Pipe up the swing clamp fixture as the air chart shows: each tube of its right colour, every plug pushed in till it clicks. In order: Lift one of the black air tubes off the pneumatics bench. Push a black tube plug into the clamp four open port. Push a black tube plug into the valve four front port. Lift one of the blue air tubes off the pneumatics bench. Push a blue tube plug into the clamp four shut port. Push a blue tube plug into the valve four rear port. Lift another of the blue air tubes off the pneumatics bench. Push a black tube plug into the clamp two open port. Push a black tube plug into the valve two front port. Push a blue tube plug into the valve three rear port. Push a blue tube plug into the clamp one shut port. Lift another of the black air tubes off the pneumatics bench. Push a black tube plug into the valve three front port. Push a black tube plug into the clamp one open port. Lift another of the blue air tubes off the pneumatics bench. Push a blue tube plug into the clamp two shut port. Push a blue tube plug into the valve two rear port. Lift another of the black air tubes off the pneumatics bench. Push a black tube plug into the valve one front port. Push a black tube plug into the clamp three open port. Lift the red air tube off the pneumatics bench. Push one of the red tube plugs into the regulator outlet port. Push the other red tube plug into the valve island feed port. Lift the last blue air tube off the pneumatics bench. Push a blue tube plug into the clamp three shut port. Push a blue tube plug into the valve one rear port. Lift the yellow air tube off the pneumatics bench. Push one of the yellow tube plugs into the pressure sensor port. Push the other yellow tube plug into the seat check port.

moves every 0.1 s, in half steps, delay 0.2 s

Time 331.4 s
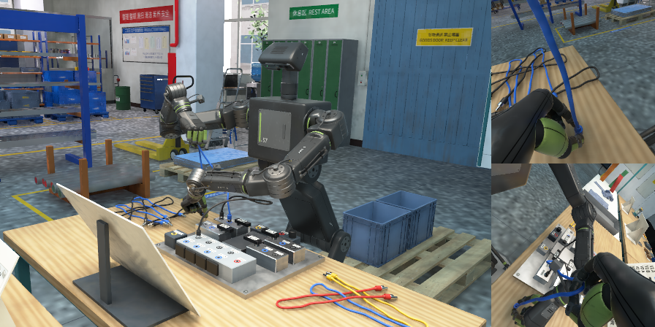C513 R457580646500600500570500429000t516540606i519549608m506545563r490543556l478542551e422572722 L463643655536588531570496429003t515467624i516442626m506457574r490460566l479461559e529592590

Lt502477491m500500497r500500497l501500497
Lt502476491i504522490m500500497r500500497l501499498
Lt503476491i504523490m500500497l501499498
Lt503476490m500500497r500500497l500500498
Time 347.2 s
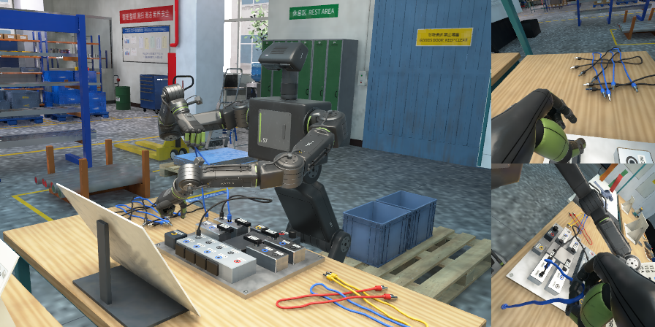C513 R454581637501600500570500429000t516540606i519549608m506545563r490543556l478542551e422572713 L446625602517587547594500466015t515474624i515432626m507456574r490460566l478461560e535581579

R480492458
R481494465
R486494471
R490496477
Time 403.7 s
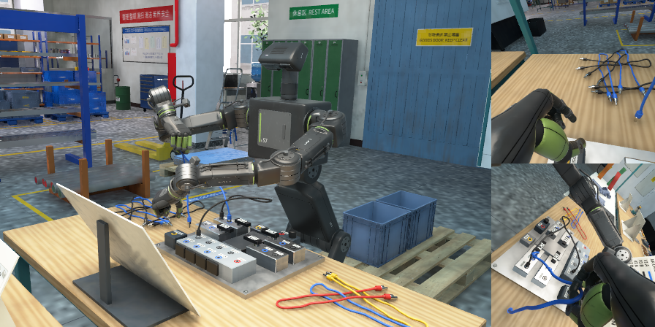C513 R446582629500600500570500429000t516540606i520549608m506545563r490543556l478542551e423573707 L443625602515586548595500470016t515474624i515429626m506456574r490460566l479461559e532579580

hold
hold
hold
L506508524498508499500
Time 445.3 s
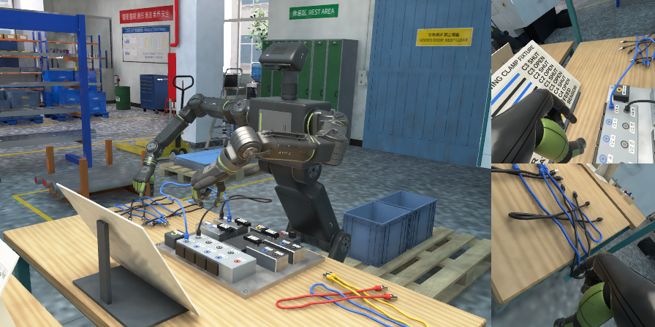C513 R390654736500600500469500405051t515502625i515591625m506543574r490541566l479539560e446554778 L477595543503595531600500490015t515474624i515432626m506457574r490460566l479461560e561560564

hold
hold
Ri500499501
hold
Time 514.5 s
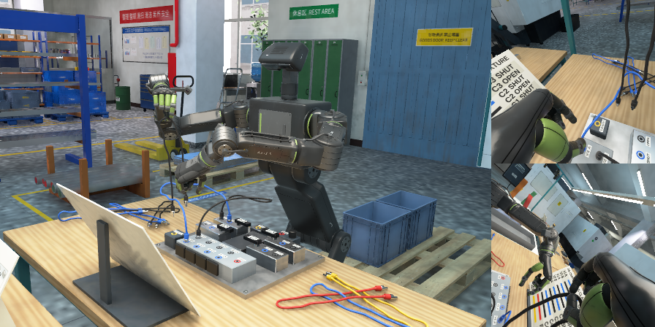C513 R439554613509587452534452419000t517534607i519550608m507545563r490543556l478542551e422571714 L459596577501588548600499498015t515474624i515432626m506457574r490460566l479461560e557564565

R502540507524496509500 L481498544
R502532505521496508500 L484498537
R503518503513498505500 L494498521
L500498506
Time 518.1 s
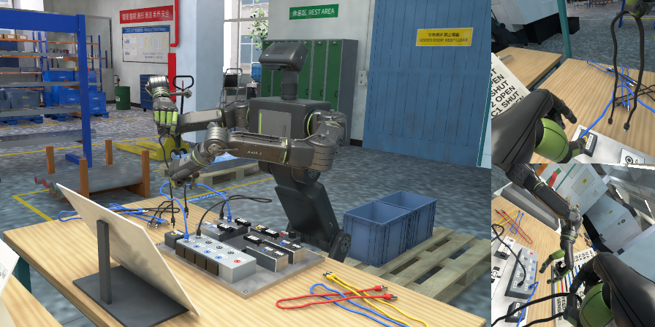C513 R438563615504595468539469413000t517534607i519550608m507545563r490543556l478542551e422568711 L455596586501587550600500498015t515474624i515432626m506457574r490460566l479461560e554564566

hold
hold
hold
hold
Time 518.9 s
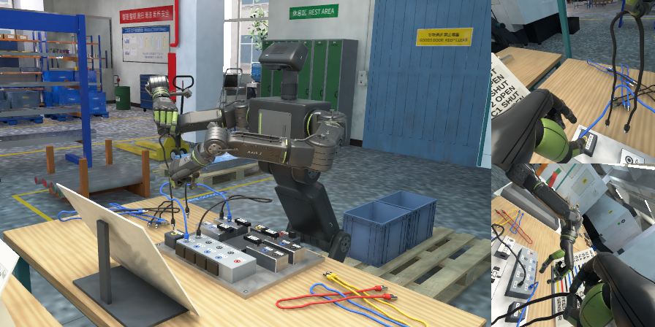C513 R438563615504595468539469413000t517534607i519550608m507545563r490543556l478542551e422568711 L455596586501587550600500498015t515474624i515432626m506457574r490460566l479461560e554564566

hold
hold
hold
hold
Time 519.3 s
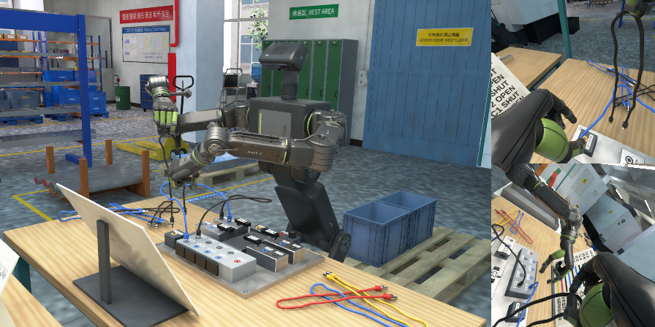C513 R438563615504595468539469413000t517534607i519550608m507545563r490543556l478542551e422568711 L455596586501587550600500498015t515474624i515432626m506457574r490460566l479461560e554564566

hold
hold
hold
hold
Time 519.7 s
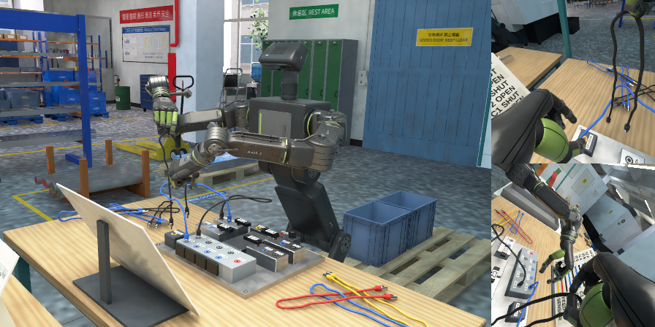C513 R438563615504595468539469413000t517534607i519550608m507545563r490543556l478542551e422568711 L455596586501587550600500498015t515474624i515432626m506457574r490460566l479461560e554564566

hold
hold
hold
hold
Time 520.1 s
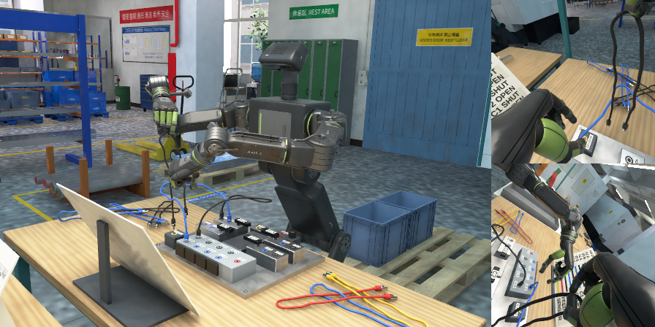C513 R438563615504595468539469413000t517534607i519550608m507545563r490543556l478542551e422568711 L455596586501587550600500498015t515474624i515432626m506457574r490460566l479461560e554564566

hold
hold
hold
hold
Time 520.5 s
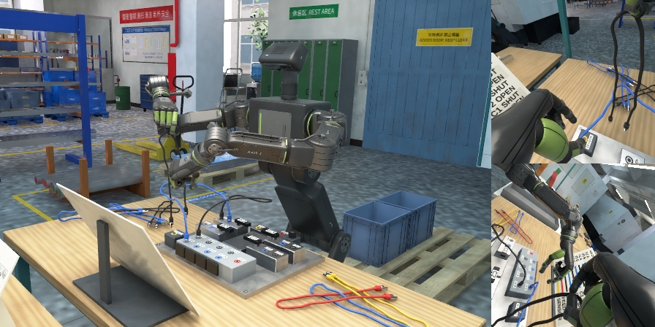C513 R438563615504595468539469413000t517534607i519550608m507545563r490543556l478542551e422568711 L455596586501587550600500498015t515474624i515432626m506457574r490460566l479461560e554564566

hold
hold
hold
hold
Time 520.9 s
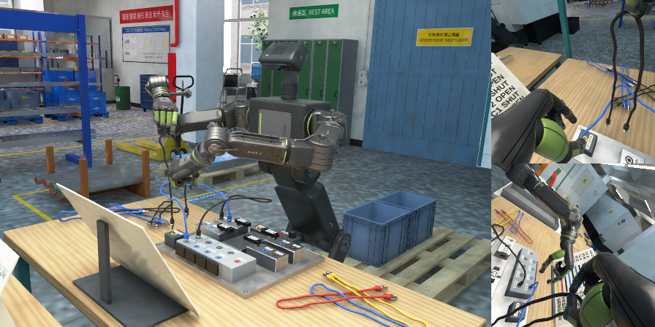C513 R438563615504595468539469413000t517534607i519550608m507545563r490543556l478542551e422568711 L455596586501587550600500498015t515474624i515432626m506457574r490460566l479461560e554564566

hold
hold
hold
hold
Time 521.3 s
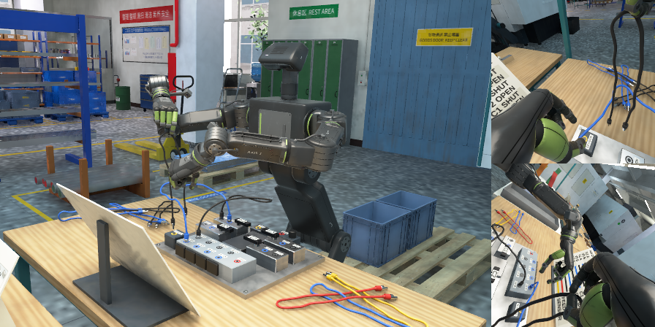C513 R438563615504595468539469413000t517534607i519550608m507545563r490543556l478542551e422568711 L455596586501587550600500498015t515474624i515432626m506457574r490460566l479461560e554564566

hold
hold
hold
hold
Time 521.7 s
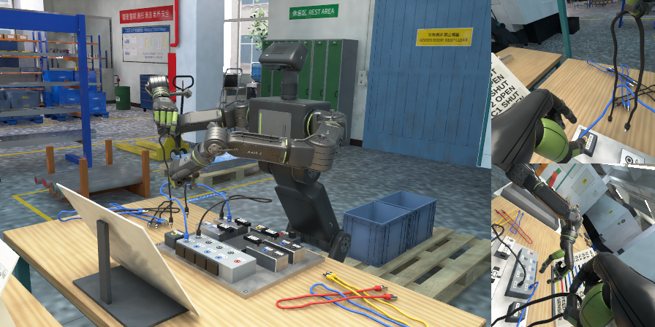C513 R438563615504595468539469413000t517534607i519550608m507545563r490543556l478542551e422568711 L455596586501587550600500498015t515474624i515432626m506457574r490460566l479461560e554564566

hold
hold
hold
hold
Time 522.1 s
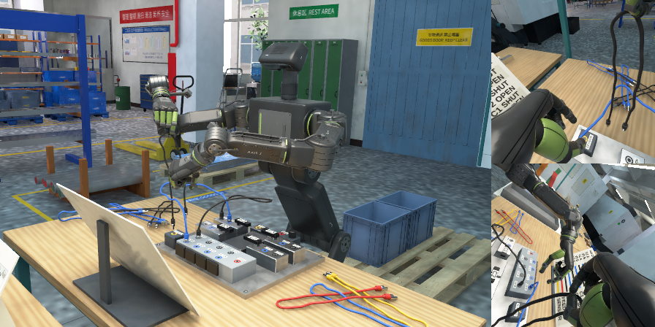C513 R438563615504595468539469413000t517534607i519550608m507545563r490543556l478542551e422568711 L455596586501587550600500498015t515474624i515432626m506457574r490460566l479461560e554564566

hold
hold
hold
hold
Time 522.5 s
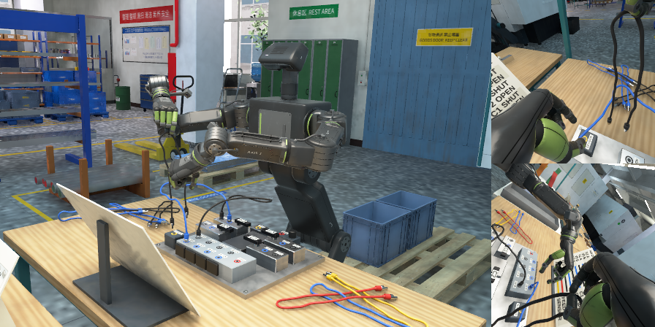C513 R438563615504595468539469413000t517534607i519550608m507545563r490543556l478542551e422568711 L455596586501587550600500498015t515474624i515432626m506457574r490460566l479461560e554564566

hold
hold
hold
hold
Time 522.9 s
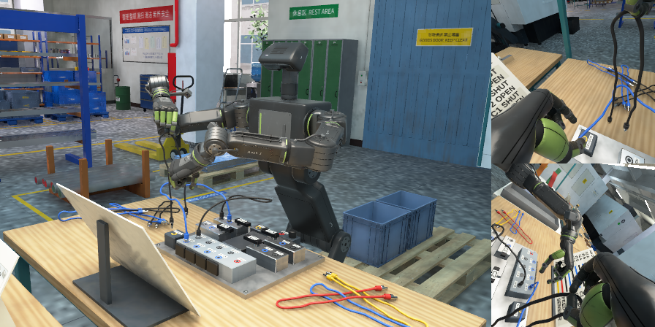C513 R438563615504595468539469413000t517534607i519550608m507545563r490543556l478542551e422568711 L455596586501587550600500498015t515474624i515432626m506457574r490460566l479461560e554564566

hold
hold
hold
hold
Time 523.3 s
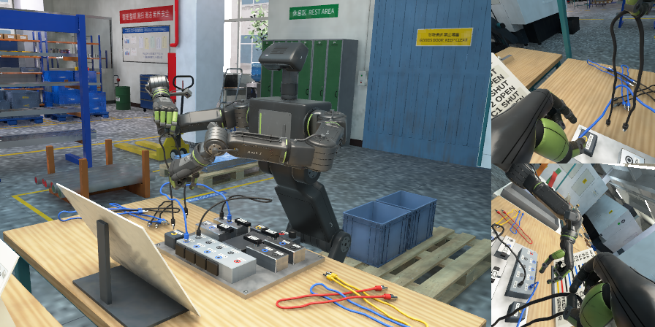C513 R438563615504595468539469413000t517534607i519550608m507545563r490543556l478542551e422568711 L455596586501587550600500498015t515474624i515432626m506457574r490460566l479461560e554564566

hold
hold
hold
hold
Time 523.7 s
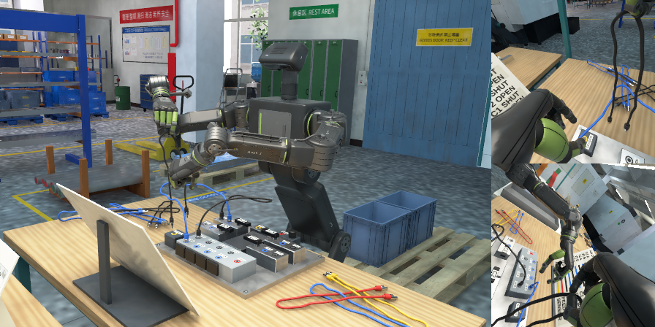C513 R438563615504595468539469413000t517534607i519550608m507545563r490543556l478542551e422568711 L455596586501587550600500498015t515474624i515432626m506457574r490460566l479461560e554564566

hold
hold
hold
hold
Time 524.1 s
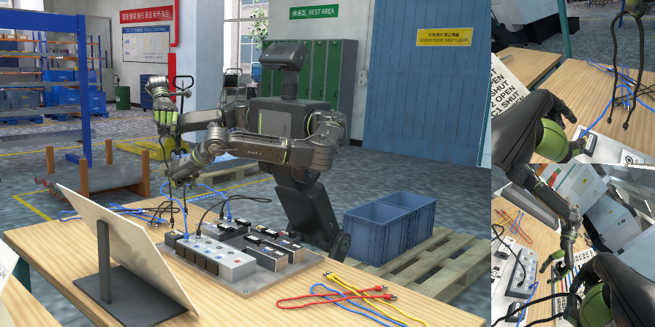C513 R438563615504595468539469413000t517534607i519550608m507545563r490543556l478542551e422568711 L455596586501587550600500498015t515474624i515432626m506457574r490460566l479461560e554564566

hold
hold
hold
hold
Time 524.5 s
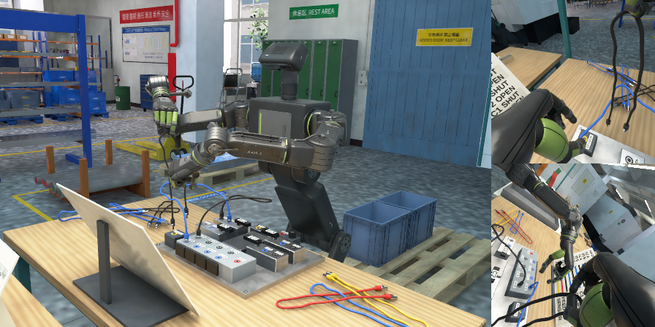C513 R438563615504595468539469413000t517534607i519550608m507545563r490543556l478542551e422568711 L455596586501587550600500498015t515474624i515432626m506457574r490460566l479461560e554564566

hold
hold
hold
hold
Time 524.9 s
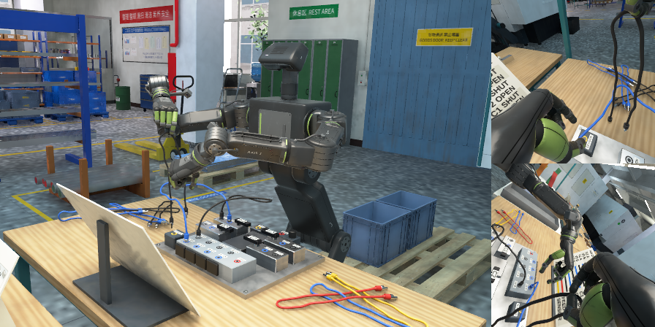C513 R438563615504595468539469413000t517534607i519550608m507545563r490543556l478542551e422568711 L455596586501587550600500498015t515474624i515432626m506457574r490460566l479461560e554564566

hold
hold
hold
R506496502
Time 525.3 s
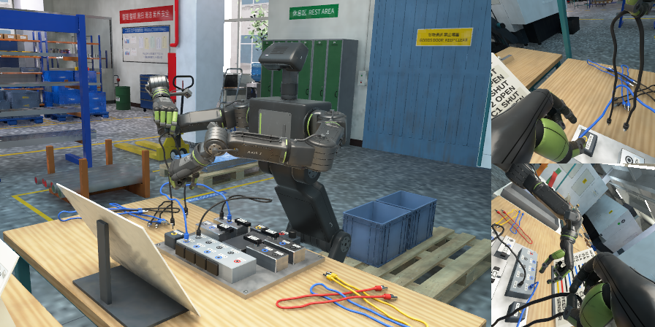C513 R438563615504595468539469413000t517534607i519550608m507545563r490543556l478542551e422568711 L455596586501587550600500498015t515474624i515432626m506457574r490460566l479461560e554564566

R508494501
R512492502
R516490504
R520488504
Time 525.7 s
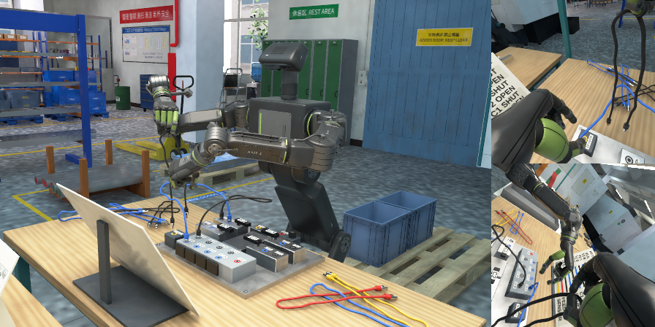C513 R440562615504595468539469413000t517534607i519550608m507545563r490543556l478542551e422568710 L455596586501587550600500498015t515474624i515432626m506457574r490460566l479461560e554564566

R524486505 L503498503500498500500
R526486504 L510502519500494500500
R528482505 L517506534500490500500
R535480505 L522510547500486500500
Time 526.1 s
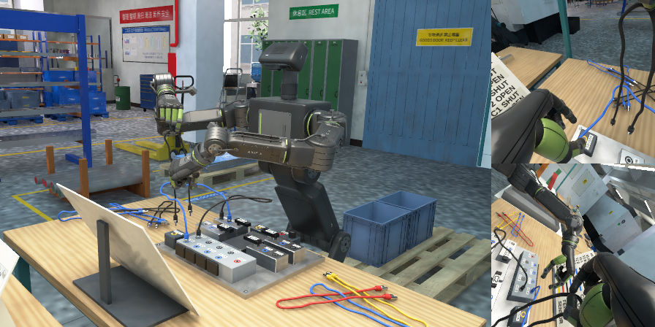C513 R444560615504595468539469413000t517534607i519550608m507545563r490543556l478542551e422567710 L456596587500587550600500500015t515474624i515432626m506457574r490460566l479461560e556564566

R536478506 L524512554500484500500
R536480506e499486491 L522516554499486502500
R530482505e499484497 L518522552501486503500
R526486504e500488496 L515532549502484501500
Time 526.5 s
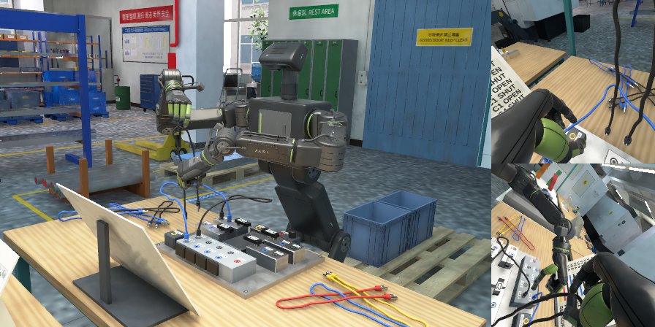C513 R451556616504595468539469413000t517534607i519550608m507545563r490543556l478542551e421564708 L460600598494587549599500511015t515474624i515432626m506457574r490460566l479461560e562564564

R523486502e500490494 L513538544500484500500
R520490504e500494494 L511546539501488498500
R518488505e500496494 L507546533500492500500
R514492503 L503552527500496500500
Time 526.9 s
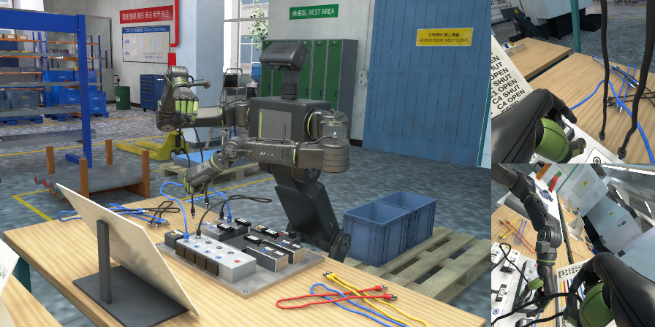C513 R456553617504595468539469413000t517534607i519550608m507545563r490543556l478542551e421561707 L462608607489587549597500522015t515474624i515432626m506457574r490460566l479461560e565566564

R509492504 L500550522500498500500
R506494502 L501540515e490516505
L499530513
L500514506
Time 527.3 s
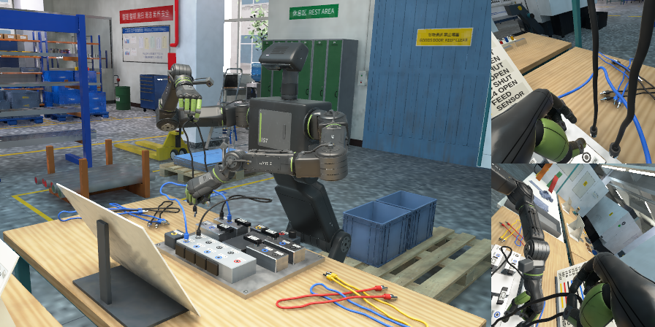C513 R458552617504595468539469413000t517534607i519550608m507545563r490543556l478542551e421561706 L462619611488587549597500525015t515474624i515432626m506457574r490460566l479461560e563571565

L501504503
hold
hold
hold
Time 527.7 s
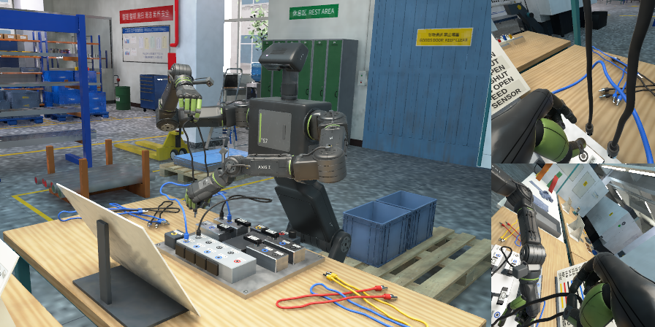C513 R458552617504595468539469413000t517534607i519550608m507545563r490543556l478542551e422561706 L462621612488587549597500525015t515474624i515432626m506457574r490460566l479461560e563572565

hold
hold
hold
hold
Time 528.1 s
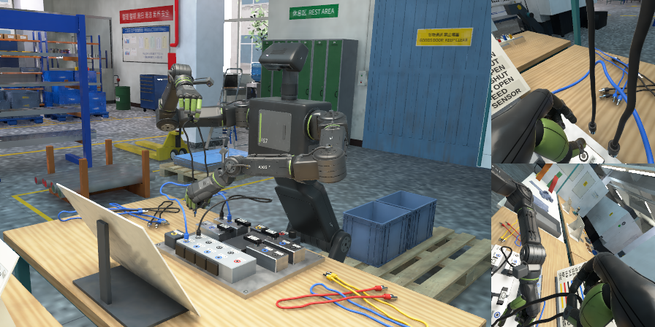C513 R458552617504595468539469413000t517534607i519550608m507545563r490543556l478542551e422561706 L462621612488587549597500525015t515474624i515432626m506457574r490460566l479461560e563572565

hold
hold
hold
hold
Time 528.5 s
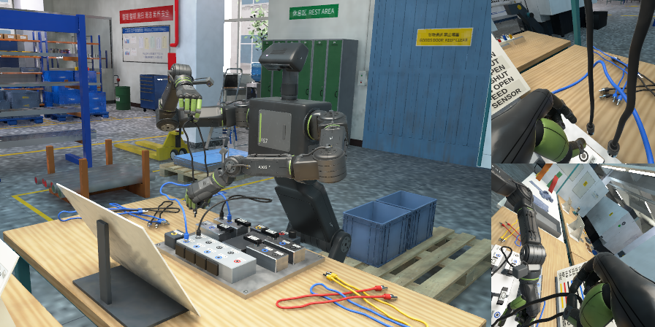C513 R458552617504595468539469413000t517534607i519550608m507545563r490543556l478542551e422561706 L462621612488587549597500525015t515474624i515432626m506457574r490460566l479461560e563572565

hold
L499510508506500500500
L498522516511500500500
L495524524511500498500
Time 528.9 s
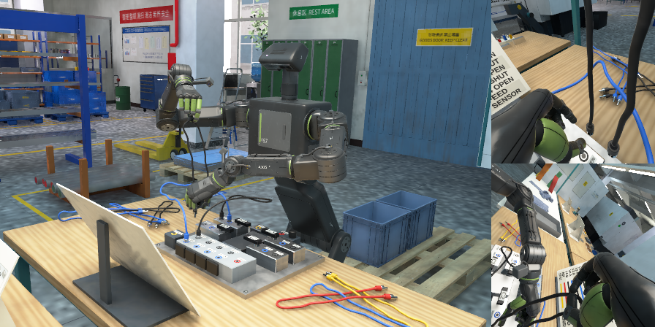C513 R458552617504595468539469413000t517534607i519550608m507545563r490543556l478542551e422561706 L462623613488585551597499525015t515474624i515432626m506457574r490460566l479461560e562573565

L494516528509500499500
L494508526
L496500520502500501500
L499498513
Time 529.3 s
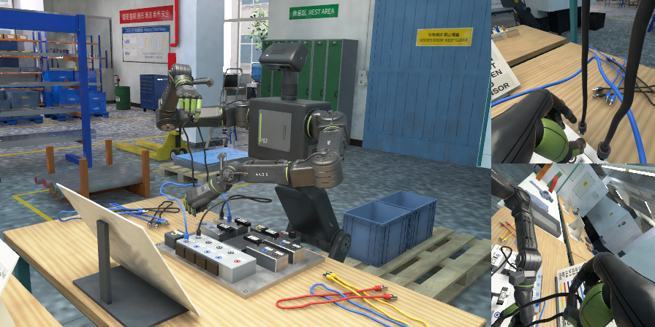C513 R458552617504595468539469413000t517534607i519550608m507545563r490543556l478542551e422561706 L460626618488582555597497525015t515474624i515432626m506457574r490460566l479461560e560577567

hold
hold
hold
L503498499
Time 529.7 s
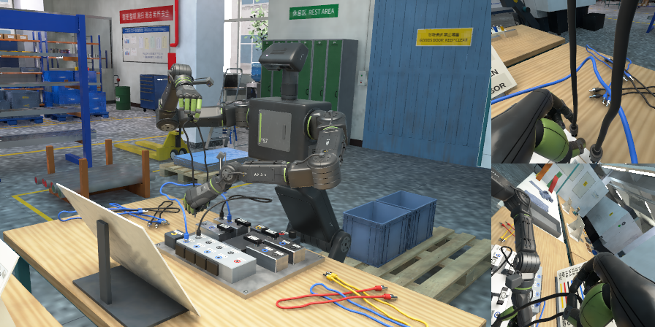C513 R458552617504595468539469413000t517534607i519550608m507545563r490543556l478542551e422561706 L460626619488582556597497524015t515474624i515432626m506457574r490460566l479461560e559577567

L504498495
hold
hold
hold
hold
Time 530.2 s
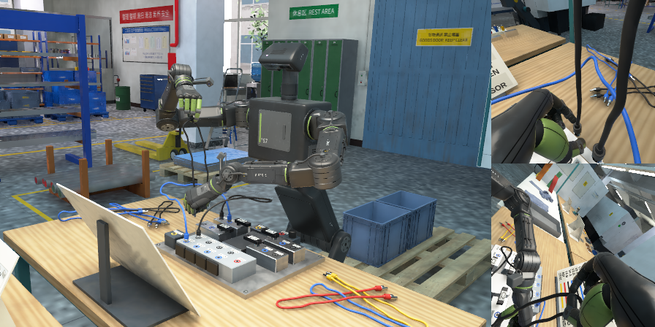C513 R458552617504595468539469413000t517534607i519550608m507545563r490543556l478542551e422561706 L460626618488582556597497524015t515474624i515432626m506457574r490460566l479461560e560577567

L507498505
L510498508
L512498507
L510496506
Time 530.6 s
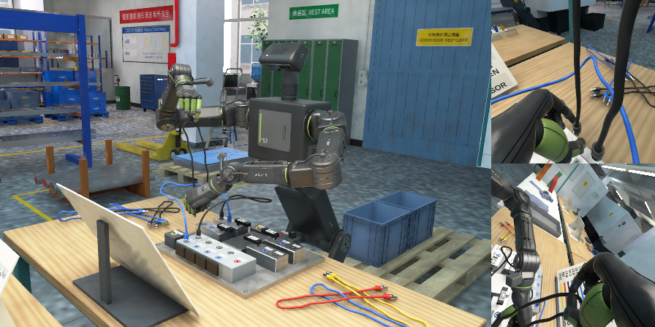C513 R458552617504595468539469413000t517534607i519550608m507545563r490543556l478542551e422561706 L461626619488582556597497524015t515474624i515432626m506457574r490460566l479461560e560577567

hold
L502498501
hold
L500498500
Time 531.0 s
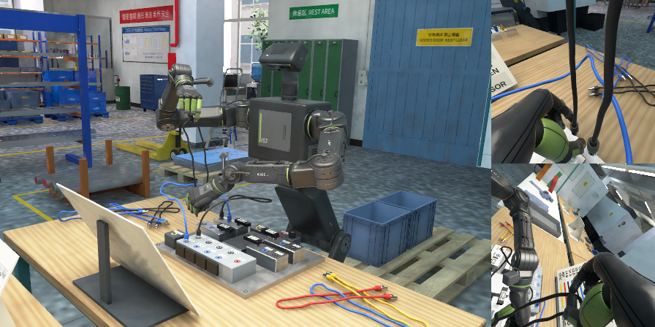C513 R458552617504595468539469413000t517534607i519550608m507545563r490543556l478542551e422561706 L462626619488582556597497524015t515474624i515432626m506457574r490460566l479461560e561577567

hold
L500498500
hold
L499498502
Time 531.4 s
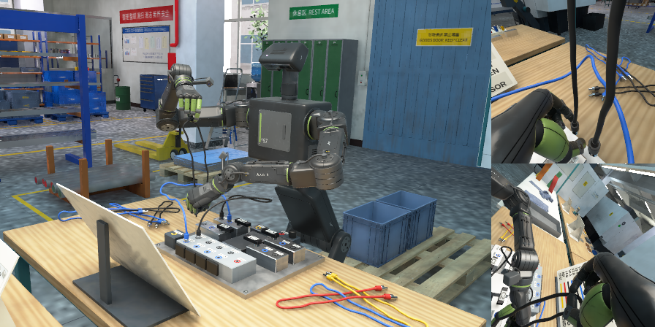C513 R458552617504595468539469413000t517534607i519550608m507545563r490543556l478542551e422561706 L462626619488582556597497524015t515474624i515432626m506457574r490460566l479461560e561577567

hold
hold
L500498500
hold
hold
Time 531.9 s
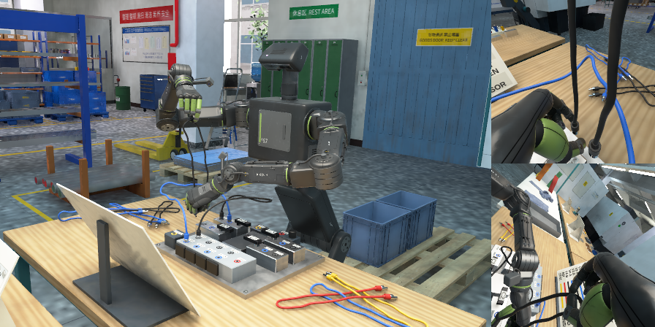C513 R458552617504595468539469413000t517534607i519550608m507545563r490543556l478542551e422561706 L461626619488582556597497524015t515474624i515432626m506457574r490460566l479461560e561577567

L499498502
hold
L497498501
hold
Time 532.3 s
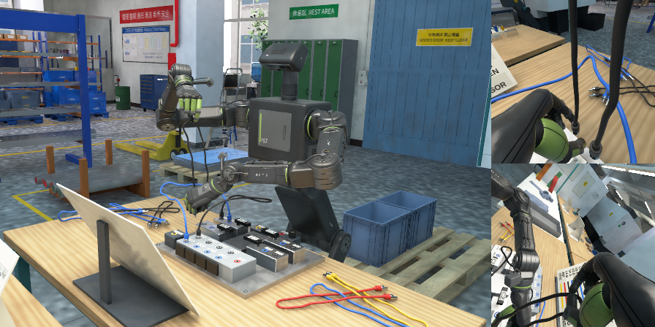C513 R458552617504595468539469413000t517534607i519550608m507545563r490543556l478542551e422561706 L461626619488582556597497524015t515474624i515432626m506457574r490460566l479461560e560577567

L498498499
hold
hold
hold
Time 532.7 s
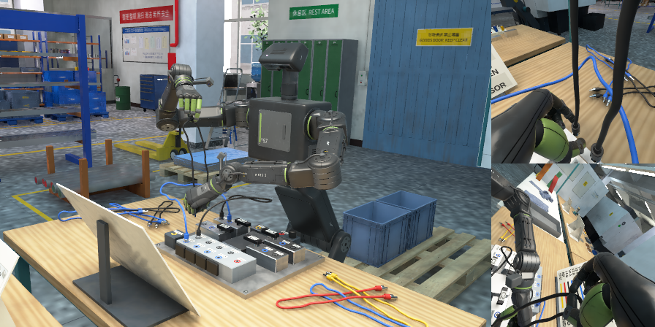C513 R458552617504595468539469413000t517534607i519550608m507545563r490543556l478542551e422561706 L460626619488582556597497524015t515474624i515432626m506457574r490460566l479461560e560577567

hold
L501498503t500496500i500506500
hold
Lt500496500i501506500
Lt500496500i501506500
Li501506500
Lt499496500i500506500
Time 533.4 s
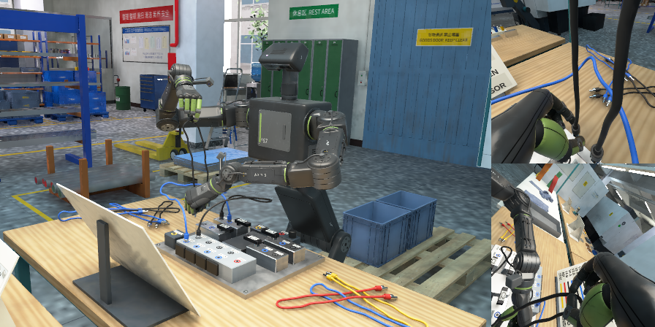C513 R458552617504595468539469413000t517534607i519550608m507545563r490543556l478542551e422561706 L460626619488582556597497524007t515470624i516439626m506457574r490460566l479461560e559578567

Lt500497499i500505498
Lt501488496i502512495m500500498r500500498l500500498
Lt503480493i504519492m500500497r500500497
Lt503477492i504521491m500500497r500500497l501500497
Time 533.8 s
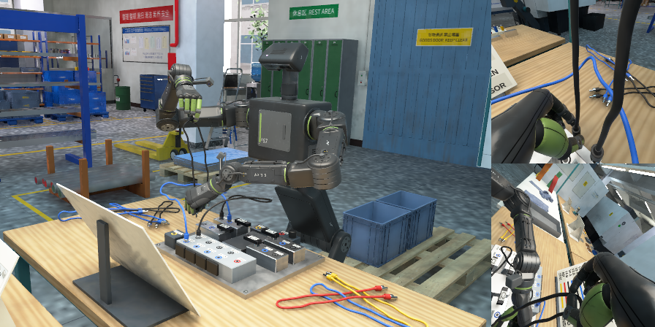C513 R458552617504595468539469413000t517534607i519550608m507545563r490543556l478542551e422561706 L460626619488582556597497524004t515469624i516443626m506457574r490460566l479461560e560578567

Lm500500497r500500497
Lt503482494i501519492m500500497r500500497l501499497
Lt503489497i502511496m500500497r500500497
Lt501496499m500500497r500500497l500500498
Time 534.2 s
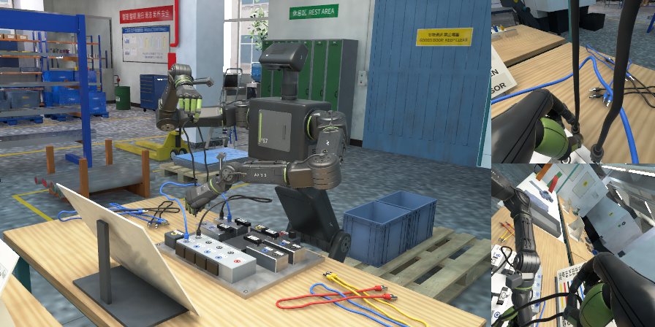C513 R458552617504595468539469413000t517534607i519550608m507545563r490543556l478542551e422561706 L460626619488582556597497524000t515463623i517448624m506456570r490460562l479461556e560578567

Lt500493498i501507498m500500497r500499497l500500498
Lt499500502i499498503m500500507r500500506l500501505
hold
Lt500498501i500500501
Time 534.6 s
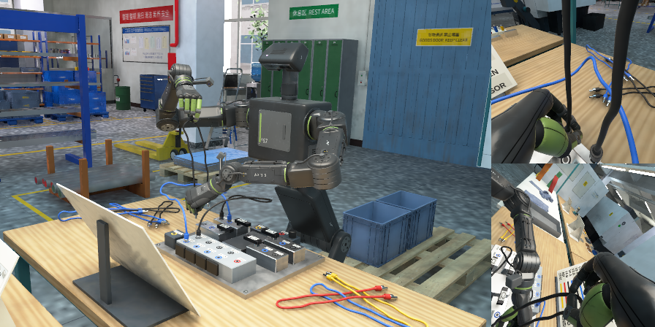C513 R458552617504595468539469413000t517534607i519550608m507545563r490543556l478542551e422561706 L460626619488582556597497524000t515461623i517450624m506456566r491460559l479460554e560578567

Lt500496500i500503499
Lt501491497i502510497m500500499
L500498504t502483493i503518493m500500497r500500497l500500498
L501498509t503477490i505524489
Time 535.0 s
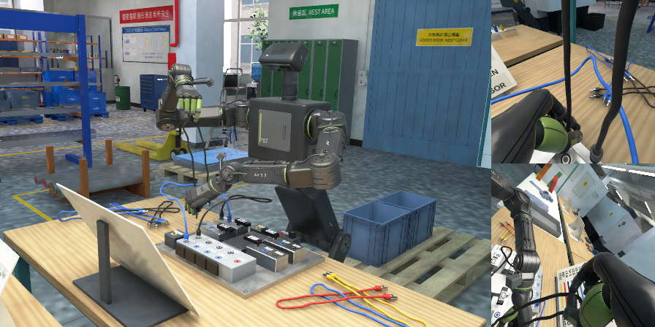C513 R458552617504595468539469413000t517534607i519550608m507545563r490543556l478542551e422561706 L460626619488582556597497524000t515460625i517448626m506456574r491460565l479461559e560578567

L500498511m500500497r500500497l501500497
L500498511t502487495i501512495m500500497r500500498
L499496508t503489497i502508497m500500498
L499496508t502494499i500503499m500500502r499500502l500500501
